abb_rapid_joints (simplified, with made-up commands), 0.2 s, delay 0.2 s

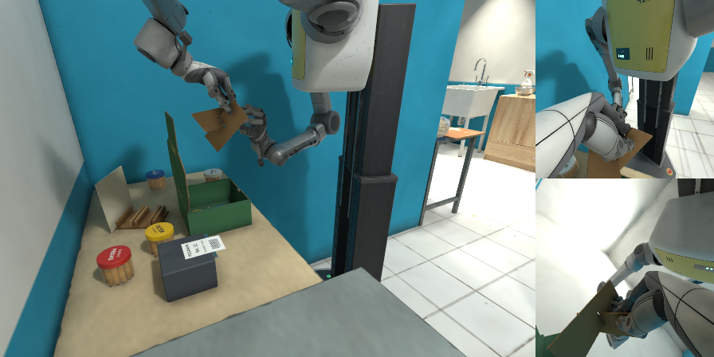R joints -21 14 -47 109 -30 54 -31, 314 48 310, 77 54 35, -61 46 65, 0, tips 17 40 135, 25 56 136, 7 55 134, -11 52 130. L joints 89 57 -88 129 142 -62 -47, 320 109 352, -45 23 -86, 57 82 -7, 0, tips 17 -40 134, 25 -54 136, 6 -54 133, -11 -53 131. Torso joints 867. Base. Camera 270 896 467, -5 -92 -38, -100 7 -2
T_ROB_R: MoveAbsJ [-20.9,14.4,-47.5,109.0,-29.9,53.6,-30.9], v10, fine, tool0;
T_ROB_R: g_MoveTo 0.0;
T_ROB_R: Set_thumb [16.8,40.3,134.6];
T_ROB_R: Set_index [25.4,55.6,136.1];
T_ROB_R: Set_middle [6.7,55.3,133.6];
T_ROB_R: Set_ring [-11.2,52.4,130.4];
T_ROB_L: MoveAbsJ [88.7,56.6,-88.4,129.0,142.2,-62.0,-46.7], v10, fine, tool0;
T_ROB_L: g_MoveTo 0.0;
T_ROB_L: Set_thumb [16.8,-39.9,134.1];
T_ROB_L: Set_index [25.3,-54.5,135.8];
T_ROB_L: Set_middle [6.1,-54.5,132.7];
T_ROB_L: Set_ring [-10.9,-53.1,130.8];
Set_torso [866.6];
Set_base [0.0,0.0,0.0];

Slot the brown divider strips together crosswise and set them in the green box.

T_ROB_R: MoveAbsJ [-21.1,14.3,-48.0,107.9,-30.0,54.7,-31.6], v30, fine, tool0;
T_ROB_R: g_MoveTo 0.2;
T_ROB_R: Set_thumb [13.8,53.3,129.9];
T_ROB_R: Set_index [23.1,46.9,132.3];
T_ROB_R: Set_middle [6.6,54.3,133.0];
T_ROB_R: Set_ring [-11.0,49.4,129.0];
T_ROB_L: Set_thumb [13.8,-55.8,128.1];
T_ROB_L: Set_index [23.8,-51.3,134.3];
T_ROB_L: Set_middle [5.7,-51.8,131.3];
T_ROB_L: Set_ring [-10.9,-52.0,129.6];
Set_base [-0.2,0.1,0.0];
